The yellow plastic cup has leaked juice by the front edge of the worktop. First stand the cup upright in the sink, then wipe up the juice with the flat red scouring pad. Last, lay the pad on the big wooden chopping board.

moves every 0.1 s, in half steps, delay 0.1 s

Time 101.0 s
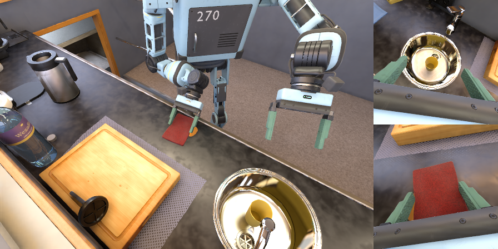C550 R494648373465561429410500544089e461628469 L566592317483570431403500524110e619572416

R549500468e545500463
R550498466
R549500468
R547500469
R538500474
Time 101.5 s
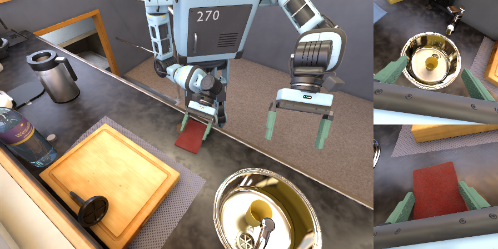C550 R506648364465561429410500544089e473628459 L566592317483570431403500524110e619572416

R527500483
R506500498
R483500511
R461500525e462506523
R450500534e451506532
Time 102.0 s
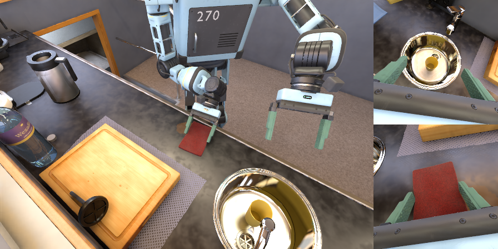C550 R508648362465561429410500544089e477627456 L566592317483570431403500524110e619572416

R445500537e448506538
R444502539e448504540
R444502539e449500542
R442500537e449496542
R444500539e449494542
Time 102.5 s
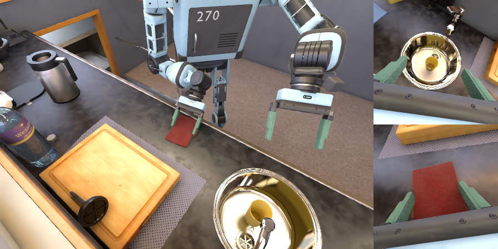C550 R494648373466561429410500544089e463628467 L566591317483570431403500524110e619572416

R444500539e448492540
R445500537e448488540
R447500536e449484539
R458500527
R471500519
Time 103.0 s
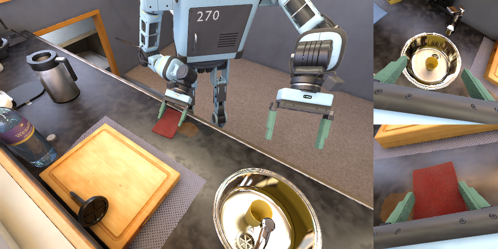C550 R479648383466561429410500544089e449625478 L566591317483570431403500524110e619572416

R486500509
hold
R500500500
hold
R500498500
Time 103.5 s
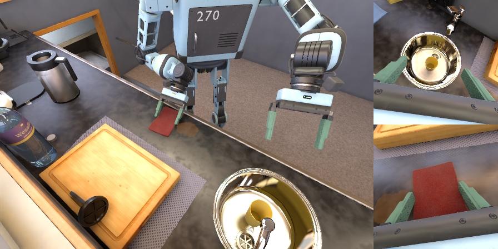C550 R477648385465562429410500544089e445624481 L566592317483570431403500524110e619572416

R499490496
R495476488500502500500
R494452477
R491432464500502500500e509508454
R485426445500502500500e509508433
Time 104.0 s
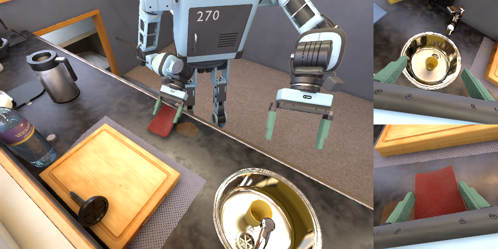C550 R476640381465562429411500545089e446625478 L566592317483570431403500524110e619572416

R479434427498504501500e513506419
R476454411498504501500e515502415
R473474401500504500500e512496415
R472486396500506500500e511490416
R470492395497506500500e509486420
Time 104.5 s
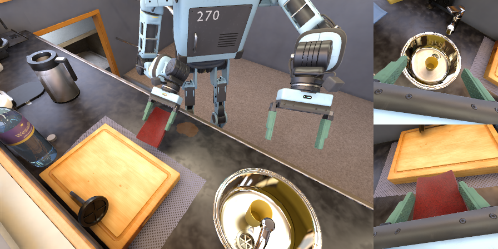C550 R469627359462561430412500548089e450625457 L566592317483570431403500524110e619572416

R470494395497504500500e513484425
R472494396498504501500e535486432
R472494396498504501500e553486435
R473498398498504501500e549480436
R474514405498504501500e533476439
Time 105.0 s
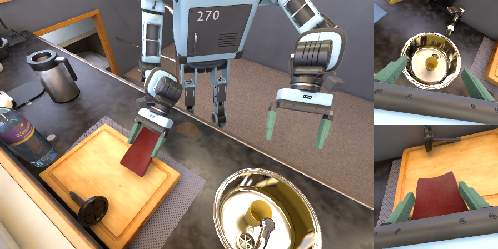C550 R461625330458560432415500552089e457621437 L566592317483570431403500524110e619572416

R475526417e535478451
R484544449e528490477
R494552477e510500497
R498546494498500501500
R497532500
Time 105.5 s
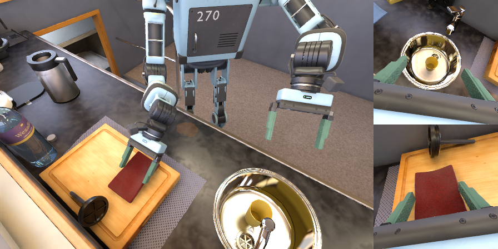C550 R456635315456559432416500554089e464617426 L566592317483570431403500524110e619572416

R500514500
hold
R501502502
hold
hold
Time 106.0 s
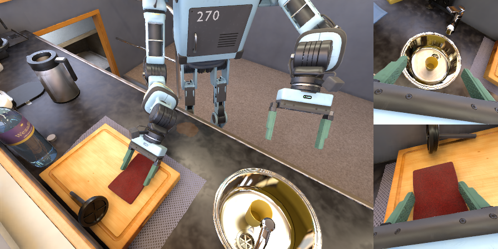C550 R456638315456559432416500554089e465618427 L566592317483570431403500524110e619572416

R500500500500500500521
hold
hold
hold
R500498500
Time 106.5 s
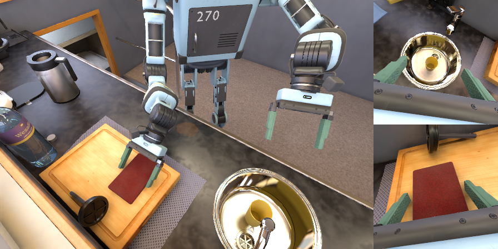C550 R456638315456559432416500554110e465618427 L566592317483570431403500524110e619572416

R501488502
R501476504
R504454507
R509436514
R516422526e504498499
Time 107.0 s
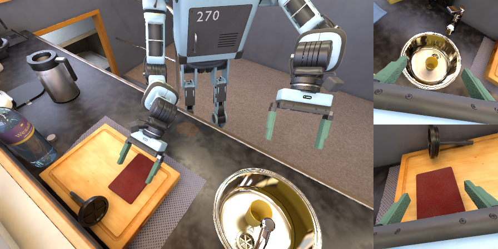C550 R457630316456559432416500554110e465618427 L566592317483570431403500524110e619572416

R523418538e506500501
R525424539e510500500
R524438535e513500500
R518454524e510498497
R510472515
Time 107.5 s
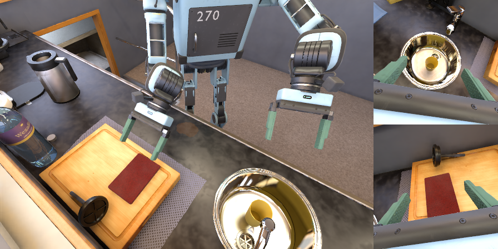C550 R463611325457559432416500554110e467618427 L566592317483570431403500524110e619572416

R504488507
hold
R500500500
hold
hold
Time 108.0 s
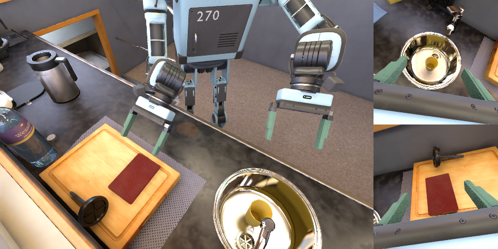C550 R463608327456559432416500554110e468617427 L566592317483570431403500524110e619572416

hold
hold
hold
hold
hold
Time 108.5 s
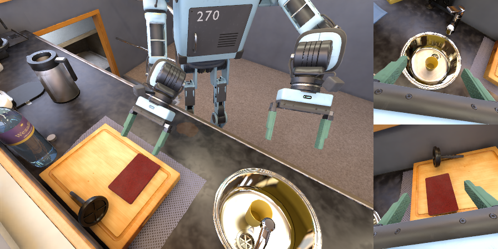C550 R463608327456559432416500554110e468617427 L566592317483570431403500524110e619572416

hold
hold
hold
hold
hold
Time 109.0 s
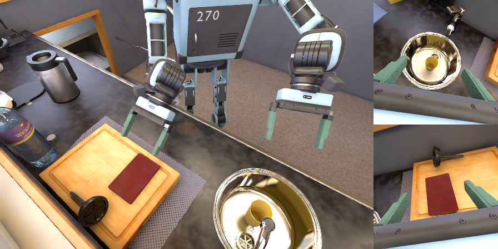C550 R463608327456559432416500554110e468617427 L566592317483570431403500524110e619572416

hold
hold
hold
hold
hold
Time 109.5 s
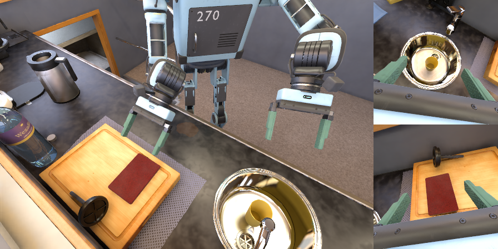C550 R463608327456559432416500554110e468617427 L566592317483570431403500524110e619572416

done
